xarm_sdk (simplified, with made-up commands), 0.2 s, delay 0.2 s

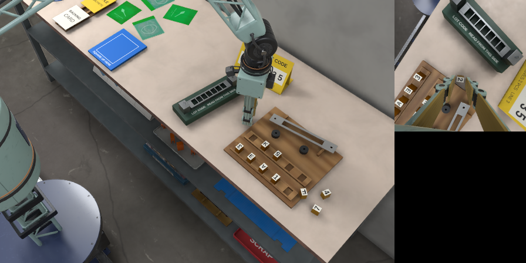R 742 -464 862, 0 0 -100, 87 49 0, 34. Base. Camera 67 -990 1986, 37 44 -82, 74 -67 -3
arm.set_servo_cartesian([742.3, -463.5, 862.2, -180.0, 0.0, 119.6])
arm.set_gripper_position(164)
base.move(0.0, 0.0, 0.0)

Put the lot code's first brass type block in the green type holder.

arm.set_servo_cartesian([742.4, -463.7, 860.1, -179.9, 0.0, 119.6])
arm.set_gripper_position(78)
